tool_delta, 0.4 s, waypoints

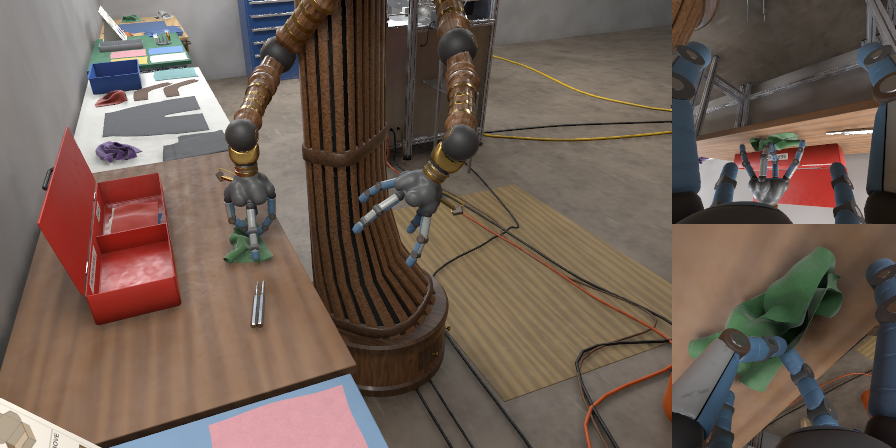R -250 715 1182, 0 100 0, 99 0 15, 0, tips 0 -9 175, 117 0 176, 0 7 174, -117 0 176. L 108 655 1086, -57 82 7, 48 40 -78, 195, tips 0 109 179, 110 0 179, 0 -110 179, -110 0 179. Base. Camera 1599, -2 51 86, 100 3 0

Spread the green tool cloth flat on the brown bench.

R497490463500500496500t500507496i498500501m500489493r502500501 Lt500500500i500500500m500500500r500500500 B500500500
